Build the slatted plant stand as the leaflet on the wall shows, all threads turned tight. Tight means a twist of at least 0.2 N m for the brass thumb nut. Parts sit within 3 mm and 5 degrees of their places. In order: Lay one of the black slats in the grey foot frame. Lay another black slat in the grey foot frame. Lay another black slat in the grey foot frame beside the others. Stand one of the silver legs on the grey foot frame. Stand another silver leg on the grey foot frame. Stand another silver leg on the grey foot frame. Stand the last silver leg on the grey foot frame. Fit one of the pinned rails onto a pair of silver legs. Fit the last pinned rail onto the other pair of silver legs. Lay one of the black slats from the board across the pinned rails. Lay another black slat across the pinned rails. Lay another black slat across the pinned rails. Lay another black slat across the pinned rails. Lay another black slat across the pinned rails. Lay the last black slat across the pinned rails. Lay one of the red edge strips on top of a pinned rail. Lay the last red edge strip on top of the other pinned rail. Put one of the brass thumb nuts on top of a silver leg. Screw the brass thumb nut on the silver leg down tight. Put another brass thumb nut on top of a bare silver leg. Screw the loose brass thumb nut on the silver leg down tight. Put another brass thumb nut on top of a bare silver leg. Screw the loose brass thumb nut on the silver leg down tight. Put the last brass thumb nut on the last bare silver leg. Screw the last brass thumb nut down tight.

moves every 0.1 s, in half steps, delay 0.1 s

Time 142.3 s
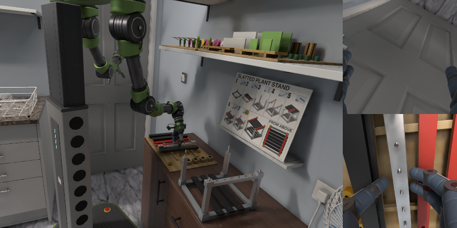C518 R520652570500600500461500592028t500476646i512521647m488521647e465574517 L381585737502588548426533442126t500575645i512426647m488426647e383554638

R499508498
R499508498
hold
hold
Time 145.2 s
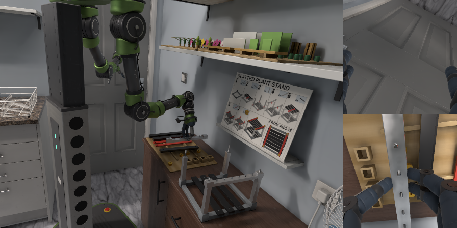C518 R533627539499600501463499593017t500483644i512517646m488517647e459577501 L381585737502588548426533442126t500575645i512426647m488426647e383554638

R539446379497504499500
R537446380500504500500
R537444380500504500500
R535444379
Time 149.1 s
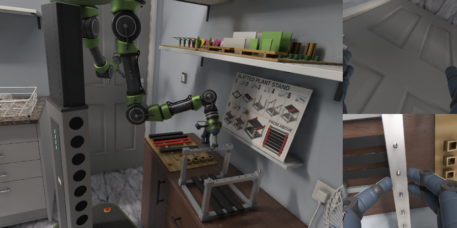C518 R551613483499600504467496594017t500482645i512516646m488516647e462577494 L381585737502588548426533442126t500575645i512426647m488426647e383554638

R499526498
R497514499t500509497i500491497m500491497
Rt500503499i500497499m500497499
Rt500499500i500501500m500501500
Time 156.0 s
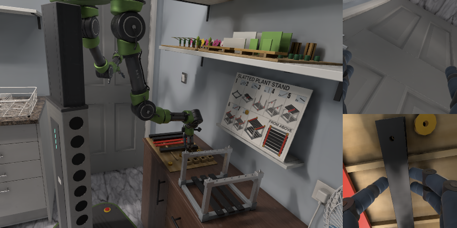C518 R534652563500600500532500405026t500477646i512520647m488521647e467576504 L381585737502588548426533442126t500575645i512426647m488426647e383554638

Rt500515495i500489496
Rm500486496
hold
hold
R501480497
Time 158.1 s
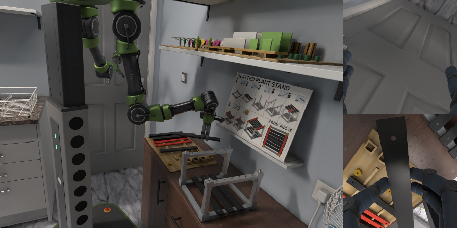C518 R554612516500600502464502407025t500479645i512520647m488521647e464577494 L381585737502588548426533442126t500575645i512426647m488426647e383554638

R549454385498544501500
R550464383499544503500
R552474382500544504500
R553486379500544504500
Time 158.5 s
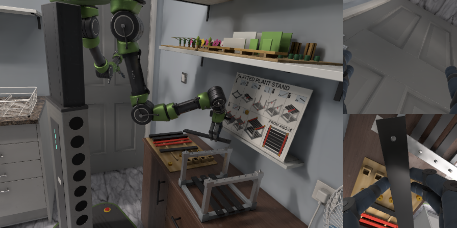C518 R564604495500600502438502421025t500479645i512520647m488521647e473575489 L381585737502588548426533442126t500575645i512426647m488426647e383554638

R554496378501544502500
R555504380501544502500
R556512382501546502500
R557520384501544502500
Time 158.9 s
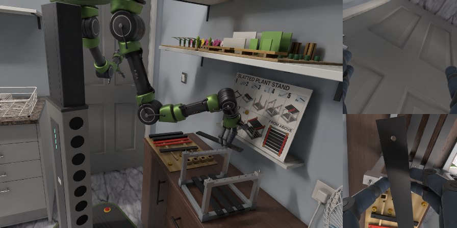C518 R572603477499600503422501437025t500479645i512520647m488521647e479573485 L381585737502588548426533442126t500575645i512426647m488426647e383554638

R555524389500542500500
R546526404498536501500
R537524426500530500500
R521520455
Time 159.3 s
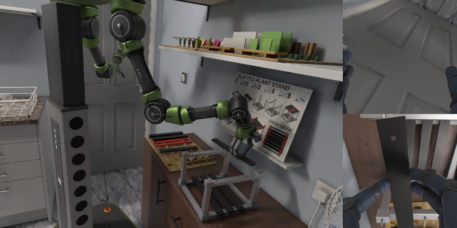C518 R582607456498600504408500461025t500479645i512520647m488521647e489568477 L381585737502588548426533442126t500575645i512426647m488426647e383554638

R510516478499510498500
R501510493
hold
hold
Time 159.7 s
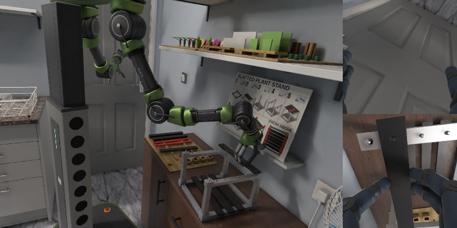C518 R584610452499600504406500467025t500479645i512520647m488521647e490567476 L381585737502588548426533442126t500575645i512426647m488426647e383554638

hold
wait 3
R497496499
hold
hold
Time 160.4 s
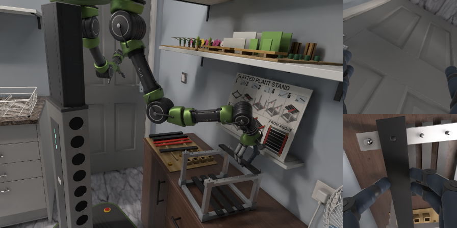C518 R584610452499600504406500467025t500479645i512520647m488521647e489567476 L381585737502588548426533442126t500575645i512426647m488426647e383554638

hold
R496504500501502502500
R496506502501504502500
R496506502501506502500
R498504501
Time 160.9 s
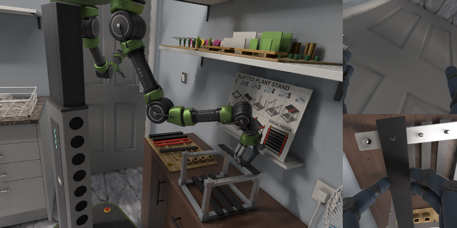C518 R584611452498600504405500468025t500479645i512520647m488521647e489568477 L381585737502588548426533442126t500575645i512426647m488426647e383554638

R497506499
R497512499500500500500
R497516499
R497516499
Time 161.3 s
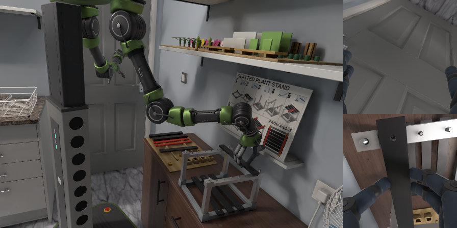C518 R584612452498600504405499470025t500479645i512520647m488521647e489568477 L381585737502588548426533442126t500575645i512426647m488426647e383554638

R497510499
hold
hold
hold
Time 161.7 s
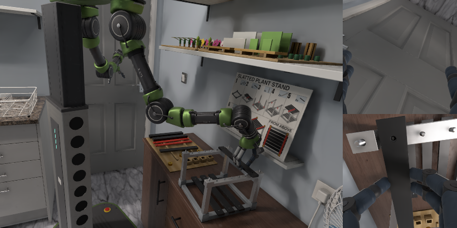C518 R584614452498600504405499470025t500479645i512520647m488521647e489568477 L381585737502588548426533442126t500575645i512426647m488426647e383554638

Rt500510497i500491497m500489496
R499500498t500503499i500497499m500496499
Rt500499500i500501500m500501500
Rt500498500i500502500m500502500
R497498499t500497500i500504500m500504500
Rt500496500i500504500m500504500
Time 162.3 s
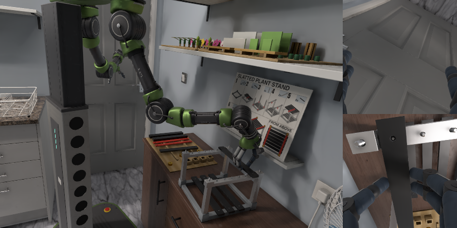C518 R584615452498600504405499470028t500476645i512521647m488522648e489568477 L381585737502588548426533442126t500575645i512426647m488426647e383554638

hold
Rt500499500m500503500
Ri500501500m500501499
Ri500501500
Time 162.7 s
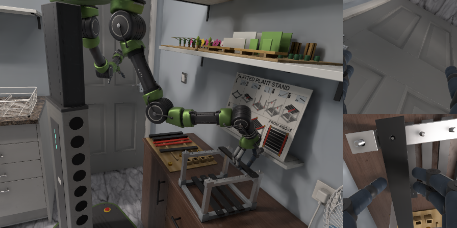C518 R584614452498600504405499470036t500473646i512525647m488526647e489568477 L381585737502588548426533442126t500575645i512426647m488426647e383554638

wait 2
R499484498
R496470502500498500500
R489462520500492500500
R479468545500484500500
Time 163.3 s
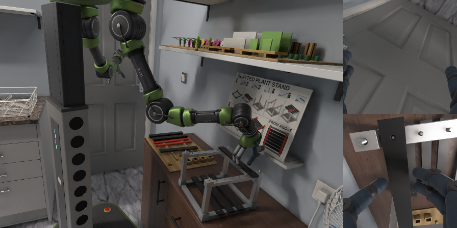C518 R584611453498600504405499468036t500473646i512526647m488526647e489568477 L381585737502588548426533442126t500575645i512426647m488426647e383554638

R463472578500474500500
R452474603499466498500
R444478618499462498500
R440484624500460500500
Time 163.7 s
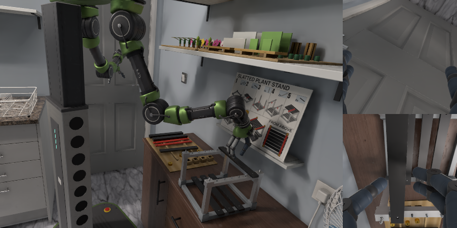C518 R578607466498600503411500455036t500473646i512526647m488526647e484570481 L381585737502588548426533442126t500575645i512426647m488426647e383554638

R441494626500458500500
R441502626500458500500
R443514625500460500500
R442522623500460500500
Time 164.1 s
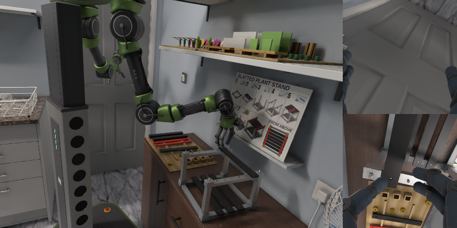C518 R567606491498600501427499432036t500473646i512526647m488526647e473575490 L381585737502588548426533442126t500575645i512426647m488426647e383554638

R444530622502462499500
R445536620502462499500
R447542619503462501500
R448546618500462500500
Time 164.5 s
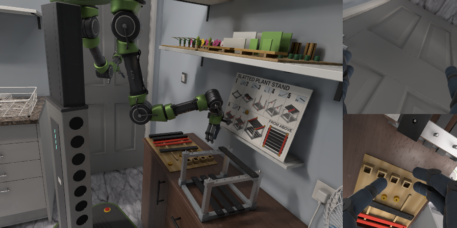C518 R559611509498600501442500419036t500473646i512526647m488526647e467577493 L381585737502588548426533442126t500575645i512426647m488426647e383554638

R448548618500462500500
R450550617502462499500
R451548619502462499500
R453548618502462499500
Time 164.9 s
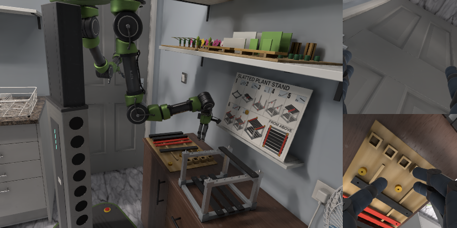C518 R550620530498600500462499408036t500473646i512526647m488526647e461577496 L381585737502588548426533442126t500575645i512426647m488426647e383554638

R452546621502462499500
R454546620502462499500
R452544621502462499500
R451542619502462499500
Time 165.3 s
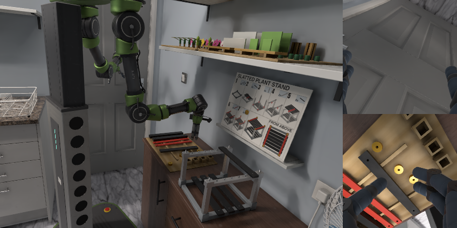C518 R542628551499600499484499401036t500473646i512526647m488526647e461577498 L381585737502588548426533442126t500575645i512426647m488426647e383554638

R449540620502462499500
R447540619503462501500
R447540619502460499500
R445538620502460499500
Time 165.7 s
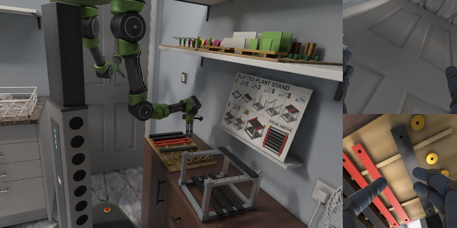C518 R532636575499600499509499400036t500473646i512526647m488526647e465576506 L381585737502588548426533442126t500575645i512426647m488426647e383554638

R445538620504460498500
R445536615503462501500
R452534601503468501500
R459528583503474501500
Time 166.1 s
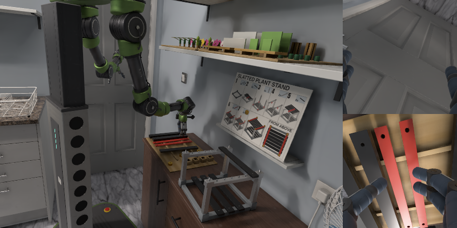C518 R523643596500600499532499405036t500473646i512526647m488526647e471573517 L381585737502588548426533442126t500575645i512426647m488426647e383554638

R474522549502484499500
R486516522
R495510504502496499500
hold
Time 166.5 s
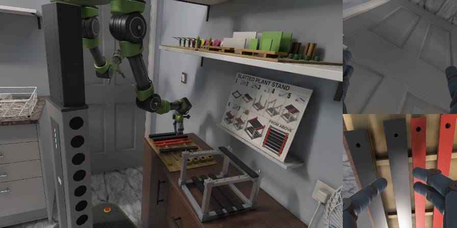C518 R520646602500600499538499408036t500473646i512526647m488526647e472571521 L381585737502588548426533442126t500575645i512426647m488426647e383554638

hold
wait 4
R500498496
hold
hold
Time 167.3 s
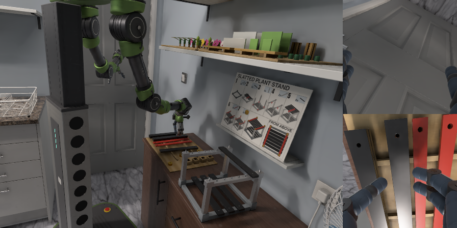C518 R520647602500600500539500408036t500473646i512526647m488526647e472571521 L381585737502588548426533442126t500575645i512426647m488426647e383554638

hold
R499512498i500499500
R498524496t500504499i500496499m500497499
R498532496t500502500i500498500m500497500
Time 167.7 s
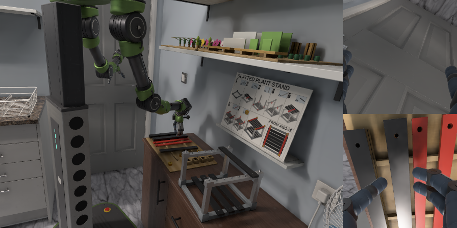C518 R520648602500600500539500408036t500473646i512526647m488526647e472571521 L381585737502588548426533442126t500575645i512426647m488426647e383554638

R498530496t500505499i500496499m500496499
Rt500500501i500499500m500499500
Rt500499500
R499502498i500501501
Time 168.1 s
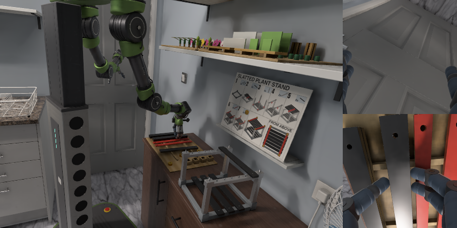C518 R520652602500600500539500408030t500476645i512523646m488523646e473570522 L381585737502588548426533442126t500575645i512426647m488426647e383554638

Ri500501500
Rt500505500i500495500m500496500
Rt500504500
Rt500504500
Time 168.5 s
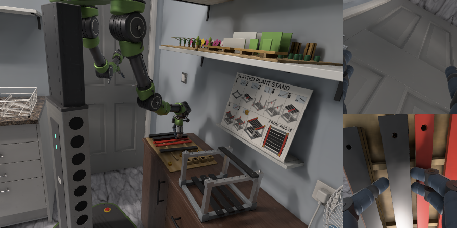C518 R520653602500600500539500408027t500477646i512521647m488522646e473570522 L381585737502588548426533442126t500575645i512426647m488426647e383554638

Ri500498499m500499500
Rt500508497i500495498m500496499
Rt500513495i500491497m500491497
Rt500514495i500490497m500490497
Ri500488497m500489497
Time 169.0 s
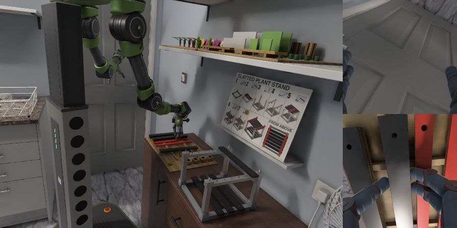C518 R520653602500600500539500408025t500479645i512521647m488521646e473570522 L381585737502588548426533442126t500575645i512426647m488426647e383554638

hold
hold
R499480498i500489496
R500464496500502500500
R507458481501506502500
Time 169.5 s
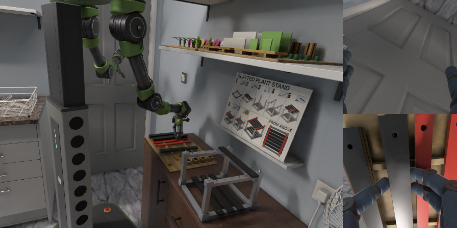C518 R520651602500600500539500408025t500479645i512521647m488521646e473570522 L381585737502588548426533442126t500575645i512426647m488426647e383554638

R517462464503510501500
R531462433503520503500
R542458408505528502500
R551454391505534502500
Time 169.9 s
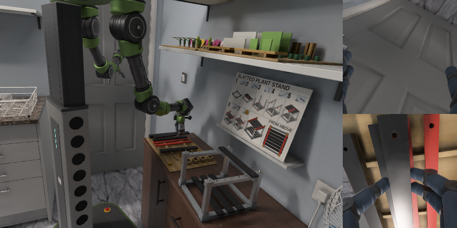C518 R523644595499600502532502405025t500479645i512521646m488521647e471573517 L381585737502588548426533442126t500575645i512426647m488426647e383554638

R552454384507536501500
R552452384507536501500
R550452383507536501500
R548450384505536502500
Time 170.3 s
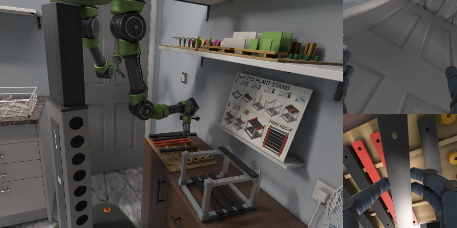C518 R532637576499600506511506401025t500479645i512521646m488521647e465576505 L381585737502588548426533442126t500575645i512426647m488426647e383554638

R546450384506536499500
R546446384506536499500
R544446383506536499500
R541444382506534499500
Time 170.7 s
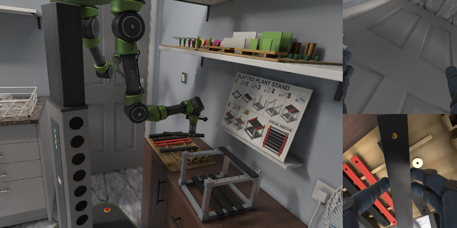C518 R540628557501599511490511401025t500479645i512521646m488521647e459578498 L381585737502588548426533442126t500575645i512426647m488426647e383554638

R539444383505534498500
R537446384505534498500
R539446383507536497500
R537450380507536497500
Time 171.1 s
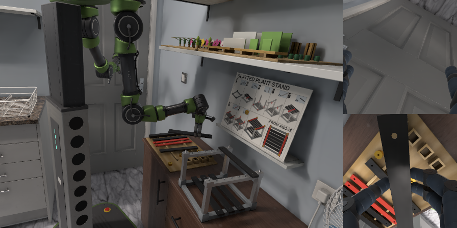C518 R547618537505599515470515406025t500479645i512521646m488521647e455578495 L381585737502588548426533442126t500575645i512426647m488426647e383554638

R537452378505536496500
R537456378505536496500
R538460377505536498500
R539468374505536498500
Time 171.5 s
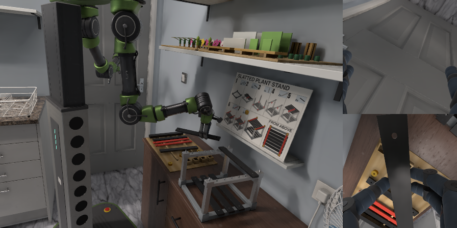C518 R553610516510598517451520415025t500479645i512521646m488521647e455578493 L381585737502588548426533442126t500575645i512426647m488426647e383554638

R539474374505536498500
R539480374505536496500t500512496m500488496
R539484373503536497500
R539490373504538498500
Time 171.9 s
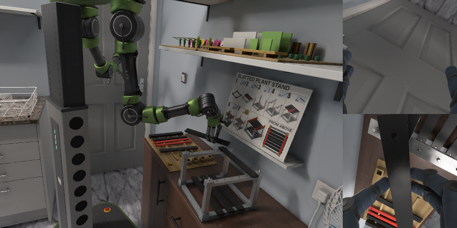C518 R560606495516597518434524429025t500479645i512521646m488521647e458578491 L381585737502588548426533442126t500575645i512426647m488426647e383554638

R540494372504538498500
R540500372505538498500
R540504372503536497500
R539510374504536498500
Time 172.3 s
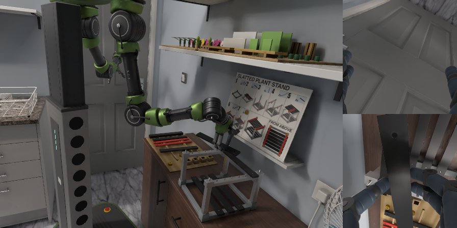C518 R568605473521596517420527446025t500479645i512521646m488521646e464577487 L381585737502588548426533442126t500575645i512426647m488426647e383554638

R538512377504536498500
R533512395504532498500
R525514416501526497500
R514514449
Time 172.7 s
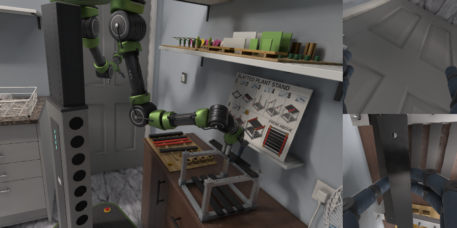C518 R574607454525596515411528463025t500479645i512521646m488521646e471575481 L381585737502588548426533442126t500575645i512426647m488426647e383554638

R506512475499508498500
R500508491
hold
hold
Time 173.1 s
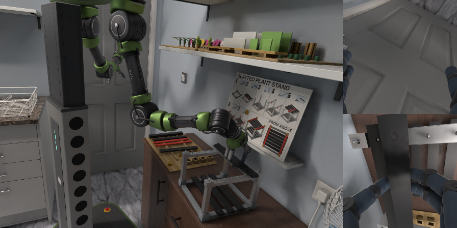C518 R576609449526596513410529468025t500479645i512521646m488521646e472574479 L381585737502588548426533442126t500575645i512426647m488426647e383554638

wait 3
R498500501
hold
hold
R497498499
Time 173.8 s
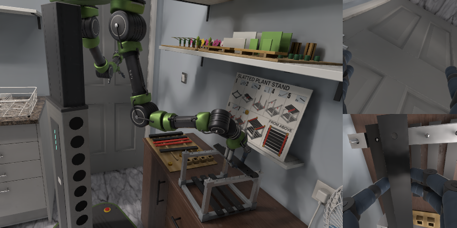C518 R576610449526596513410529468025t500479645i512521646m488521646e472574479 L381585737502588548426533442126t500575645i512426647m488426647e383554638

R497498499
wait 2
R497508499502500504500
R497518499501502506500
R497522499
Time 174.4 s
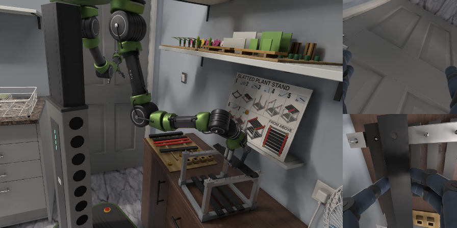C518 R575611449525596514409528468025t500479645i512521646m488521646e472574479 L381585737502588548426533442126t500575645i512426647m488426647e383554638

R497520499
hold
R499506498
hold
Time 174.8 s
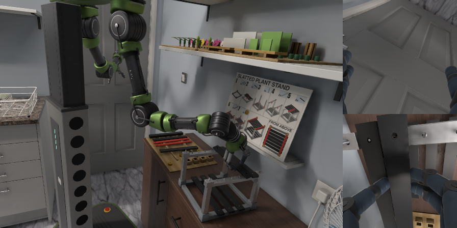C518 R575613449524596513409527469025t500479645i512520646m488521646e472574479 L381585737502588548426533442126t500575645i512426647m488426647e383554638

hold
hold
R499494498
R499486498
R499486498
